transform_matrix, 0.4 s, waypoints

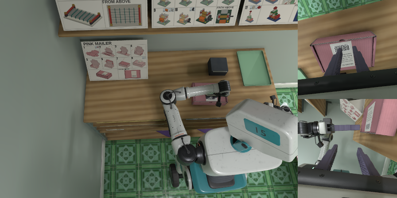R 307 -177 957, 26 97 -4, -1 -3 -100, 60. L 411 -25 913, 17 -3 -99, 15 99 0, 32. Base. Camera -40 438 2203, 35 -5 -93, -13 -99 0
right matrix: 0.966 -0.008 0.260 0.307 -0.260 -0.035 0.965 -0.177 0.001 -0.999 -0.036 0.957; gripper: 0.060
left matrix: -0.975 0.146 0.170 0.411 0.144 0.989 -0.027 -0.025 -0.172 -0.002 -0.985 0.913; gripper: 0.032
base: 0.000 0.000 0.000

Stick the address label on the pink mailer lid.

right matrix: 0.966 -0.008 0.260 0.307 -0.260 -0.036 0.965 -0.176 0.002 -0.999 -0.036 0.957
left matrix: -0.975 0.147 0.167 0.392 0.145 0.989 -0.022 0.037 -0.168 0.002 -0.986 0.958; gripper: 0.060
